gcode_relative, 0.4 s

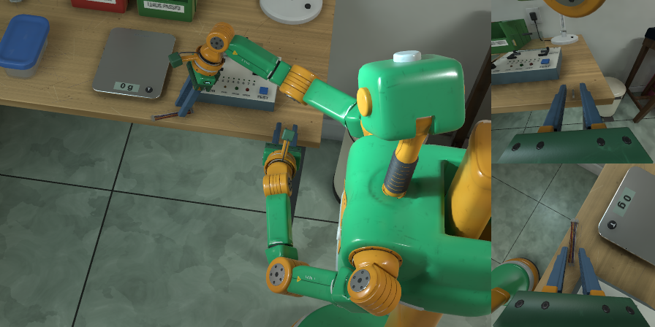R 517 -334 21, 37 17 -91, 41 -91 -1, 22. L 263 -308 24, -1 -94 -34, -100 1 0, 26. Camera 259 811 1434, 5 -58 -81, -99 -14 4

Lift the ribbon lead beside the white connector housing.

T1 G91 G1 X-0.1 Y0.6 Z-1.2
T2 G91 G1 X-0.2 Y-1.0 Z-1.9
